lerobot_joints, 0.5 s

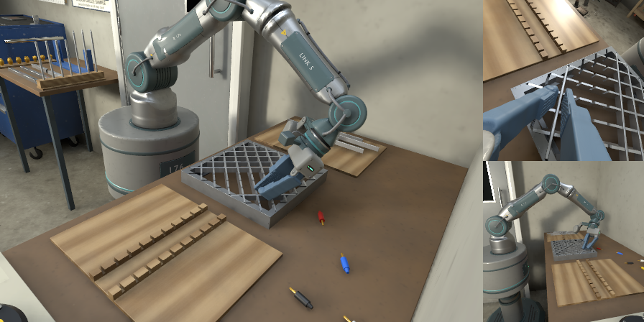R joints -4 49 78 -26 85 -36, 576 -70 866, -45 -46 -76, -75 66 4, 11. Torso joints 96. Base. Camera 954 -575 1273, -59 66 -47, 72 69 6
{"j1.pos": -4.0, "j2.pos": 49.4, "j3.pos": 78.2, "j4.pos": -25.8, "j5.pos": 84.8, "j6.pos": -35.9, "grip.pos": 12, "t1.pos": 95.7, "forward.pos": 0.0, "left.pos": 0.0, "turn_left.pos": 0.0}

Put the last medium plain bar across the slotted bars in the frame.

{"j1.pos": -11.9, "j2.pos": 42.3, "j3.pos": 86.3, "j4.pos": -30.2, "j5.pos": 81.2, "j6.pos": -40.5, "grip.pos": 12, "t1.pos": 95.8, "forward.pos": 0.1, "left.pos": -0.1, "turn_left.pos": 0.0}
